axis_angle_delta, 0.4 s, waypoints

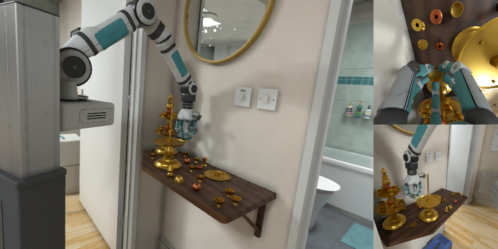R 613 -165 136, 4 -1 -100, -18 98 -2, 26, tips 0 -21 147, 21 -6 147, 13 17 146, -13 17 147, -21 -6 147. Base. Camera -397 -694 384, 87 46 -16, 48 -87 9

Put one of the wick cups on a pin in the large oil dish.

position: -5.5 2.9 4.5; rotation: 0.12 0.75 0.65 7.1; gripper: 1.1; thumb: 0.0 0.9 -0.4; index: -1.4 0.2 -0.6; middle: -0.8 -1.0 -0.6; ring: 0.8 -1.0 -0.6; little: 1.5 0.3 -0.7
base: 0.0 0.0 0.0
